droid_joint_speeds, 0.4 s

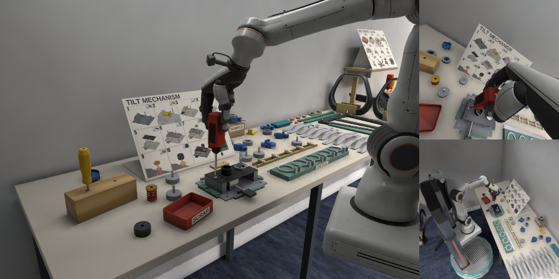R joints -18 -8 116 -49 60 48, 556 80 228, -1 2 -100, 87 -50 -2, 34, tips 9 37 175, 34 88 178, 10 96 178, -14 60 79, -31 59 72. Torso joints 428. Base. Camera 121 881 476, 47 -83 -31, -87 -50 1

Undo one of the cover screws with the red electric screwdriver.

[0.00, -0.01, -0.01, 0.00, 0.02, -0.02, 0.86, 0.010, 0.004, -0.002, 0.000, 0.002, 0.001, 0.000, 0.000, 0.000, 0.000, 0.000, 0.000, 0.000, 0.000, 0.000, 0.000, 0.000, 0.000, 0.000]
